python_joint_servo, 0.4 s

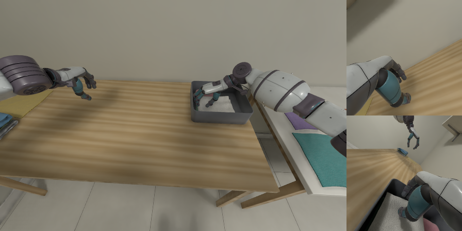R joints 87 47 -67 81 115 -63 -68, 769 -177 864, 2 22 -98, 6 97 22, 36, tips 21 30 153, 29 86 154, 6 87 154. L joints 119 81 -99 124 42 -52 63, 698 388 1014, 26 0 -97, -97 -4 -26, 44, tips 21 -26 153, 30 -90 154, 6 -91 154. Torso joints 443. Base. Head 0 49. Camera 212 0 1395, 66 0 -75, 0 -100 0
right.servo_j([1.526, 0.814, -1.168, 1.417, 2.015, -1.098, -1.190])
right.gripper.move(0.036)
right.move_thumb(0.021, 0.030, 0.153)
right.move_index(0.029, 0.086, 0.154)
right.move_middle(0.006, 0.087, 0.154)
left.servo_j([2.076, 1.408, -1.720, 2.159, 0.730, -0.910, 1.108])
left.gripper.move(0.044)
left.move_thumb(0.021, -0.026, 0.153)
left.move_index(0.030, -0.090, 0.154)
left.move_middle(0.006, -0.091, 0.154)
torso.move(0.443)
base.move(0.000, 0.000, 0.000)
head.move(-0.001, 0.851)

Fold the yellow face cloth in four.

right.servo_j([1.545, 0.819, -1.192, 1.423, 2.024, -1.090, -1.185])
right.gripper.move(0.034)
right.move_thumb(0.021, 0.031, 0.153)
right.move_index(0.030, 0.085, 0.154)
right.move_middle(0.006, 0.086, 0.154)
left.servo_j([2.077, 1.409, -1.719, 2.160, 0.731, -0.912, 1.107])
left.gripper.move(0.045)
left.move_thumb(0.021, -0.025, 0.153)
